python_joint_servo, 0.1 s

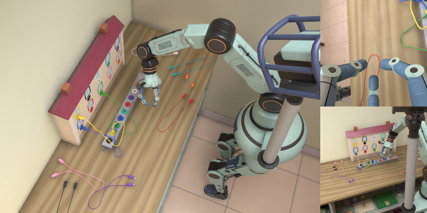R joints -2 37 89 32 69 25, 467 145 966, -30 49 -82, 67 -50 -55, 25, tips 0 -20 146, 18 10 146, -18 11 147. Torso joints 288. Base. Camera 181 937 2420, 15 -47 -87, -93 -37 4
arm.servo_j([-0.040, 0.637, 1.560, 0.561, 1.207, 0.441])
arm.gripper.move(0.025)
arm.move_thumb(0.000, -0.020, 0.146)
arm.move_index(0.018, 0.010, 0.146)
arm.move_middle(-0.018, 0.011, 0.147)
torso.move(0.288)
base.move(0.000, 0.000, 0.000)

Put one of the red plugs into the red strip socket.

arm.servo_j([-0.068, 0.657, 1.525, 0.380, 1.265, 0.300])
arm.move_index(0.019, 0.010, 0.146)
